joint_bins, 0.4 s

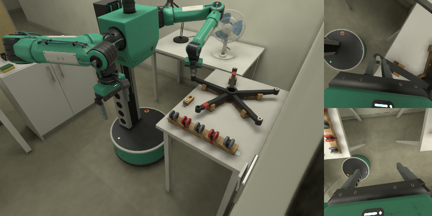R joints 15 109 -6 107 110 -93 14, 423 -558 343, 0 0 -100, 0 -100 0, 110. L joints 96 35 -113 126 -93 88 16, 409 172 105, -7 29 -95, 96 26 1, 20. Torso joints 618. Base. Camera 884 -923 820, -43 62 -66, 84 54 -4

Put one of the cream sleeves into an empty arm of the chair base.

128 128 128 128 128 128 128 255 124 138 131 133 118 115 125 24 128 128 128 128
